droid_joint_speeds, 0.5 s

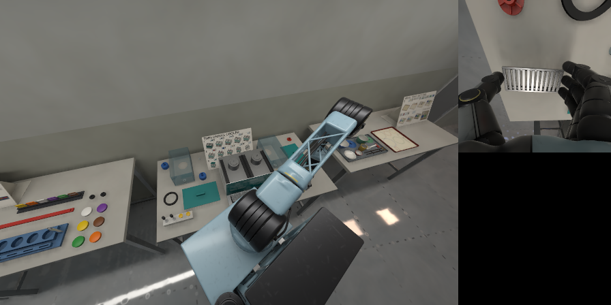R joints 85 70 2 95 -12 12 -46, 122 -660 76, -1 -6 -100, 89 -45 1, 115, tips 0 -74 176, 30 61 178, 0 65 178, -30 65 178. Torso joints 752. Base. Camera 0 155 1158, 49 -39 -78, -62 -79 0

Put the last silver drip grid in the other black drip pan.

[-0.12, -0.16, -0.09, 0.60, -0.50, -0.50, -0.50, 0.34, 0.000, 0.000, 0.000, 0.000, 0.000, 0.000, 0.000, 0.000, 0.000, 0.000, 0.000, 0.000, 0.000, 0.000, 0.000, 0.000]
